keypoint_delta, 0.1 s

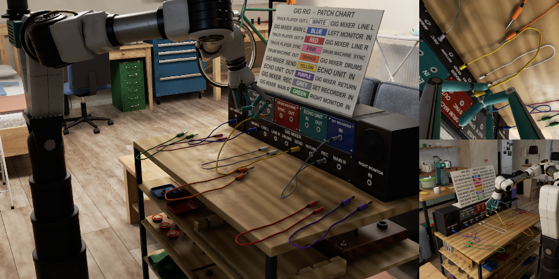R 134 439 1503, 27 94 21, -84 12 54, 28, tips 0 -9 176, -38 -21 122, -7 5 174. Base. Camera 569, -1 31 95, 100 2 0

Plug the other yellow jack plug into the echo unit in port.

R534503448495502491506501492t500501500i501500501m502497498 B500500500
